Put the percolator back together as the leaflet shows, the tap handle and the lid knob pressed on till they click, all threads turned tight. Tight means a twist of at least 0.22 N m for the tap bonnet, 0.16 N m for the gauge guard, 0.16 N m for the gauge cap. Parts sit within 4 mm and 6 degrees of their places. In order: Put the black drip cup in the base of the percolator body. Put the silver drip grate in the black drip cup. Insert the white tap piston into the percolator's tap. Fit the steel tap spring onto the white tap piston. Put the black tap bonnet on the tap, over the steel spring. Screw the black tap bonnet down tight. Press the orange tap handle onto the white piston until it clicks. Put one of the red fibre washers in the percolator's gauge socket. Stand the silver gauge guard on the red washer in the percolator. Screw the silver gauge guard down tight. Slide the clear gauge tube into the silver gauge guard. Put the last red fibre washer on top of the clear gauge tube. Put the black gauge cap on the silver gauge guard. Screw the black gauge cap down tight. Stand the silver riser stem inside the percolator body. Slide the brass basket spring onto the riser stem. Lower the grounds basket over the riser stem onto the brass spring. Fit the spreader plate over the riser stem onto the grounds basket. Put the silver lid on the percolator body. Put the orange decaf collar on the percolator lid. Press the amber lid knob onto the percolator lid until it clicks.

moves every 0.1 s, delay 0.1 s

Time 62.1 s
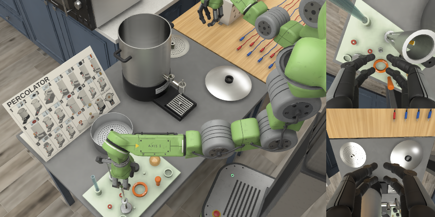C554 R559746555500600500574500433012t519486646i518514647m482514647r482486646e607702497 L471791383503600500522500598025t519520647i518480647m482480647r482521647e546718382

L501519501
L502512502
L502505501
hold
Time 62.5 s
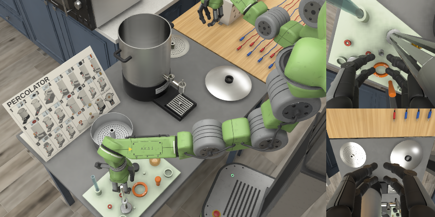C554 R559746555500600500574500433012t519486646i518514647m482514647r482486646e607702497 L471799383509600498521500598025t519520647i518480647m482480647r482520647e541718382

hold
hold
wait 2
L501506500
L501512499
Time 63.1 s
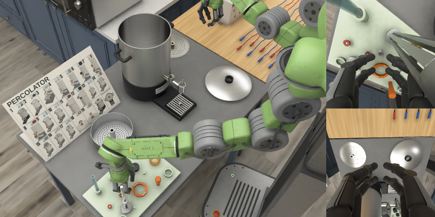C554 R559746555500600500574500433012t519486646i518514647m482514647r482486646e607702497 L471799383508600498521500598025t519520647i518480647m482480647r482520647e541718382

L501514499
L500511499
L501506500
L501502500
